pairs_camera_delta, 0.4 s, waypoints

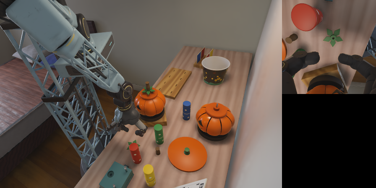R -43 190 882, 15 75 64, -90 -17 40, 37, tips 0 -31 157, 30 125 157, 0 29 160, -30 125 157. Base. Camera 818, -14 -76 -64

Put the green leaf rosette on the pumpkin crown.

position x=-4 y=+64 z=+51 rotation rx=-0.6 ry=-1.2 rz=-1.0 grip=-1 thumb thumb_x=+0 thumb_y=+0 thumb_z=+0 index index_x=+0 index_y=+0 index_z=+0 middle middle_x=+0 middle_y=+0 middle_z=+0 ring ring_x=+0 ring_y=+0 ring_z=+0
